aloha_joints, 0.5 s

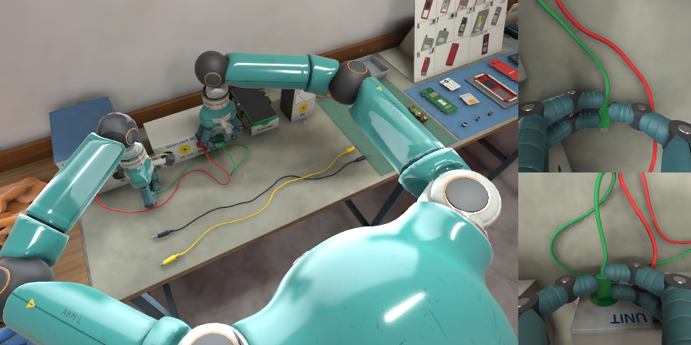R joints 118 37 -69 77 93 -97 -19, 560 -11 902, 1 1 -100, 9 100 2, 7, tips 0 -14 129, 12 7 131, -12 13 131. L joints 99 65 -58 98 90 -97 38, 537 203 859, 0 -1 -100, -95 30 0, 4, tips 0 12 129, 12 -7 130, -12 -11 130. Torso joints 366. Base. Camera 48 191 1531, 49 -31 -82, -53 -85 0
[1.728, 1.131, -1.012, 1.712, 1.564, -1.689, 0.667, 0.03, 0.000, 0.012, 0.129, 0.012, -0.007, 0.130, -0.012, -0.011, 0.130, 2.060, 0.654, -1.199, 1.336, 1.617, -1.687, -0.338, 0.06, 0.000, -0.014, 0.129, 0.012, 0.007, 0.131, -0.012, 0.013, 0.131, 0.366, 0.000, 0.000, 0.000]

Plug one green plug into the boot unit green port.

[1.727, 1.130, -1.012, 1.710, 1.563, -1.688, 0.665, 0.00, 0.000, -0.005, 0.116, 0.012, 0.006, 0.121, -0.012, 0.007, 0.120, 2.056, 0.664, -1.192, 1.363, 1.611, -1.686, -0.313, 0.00, 0.000, 0.005, 0.116, 0.012, -0.008, 0.120, -0.012, -0.005, 0.120, 0.366, 0.000, 0.000, 0.000]
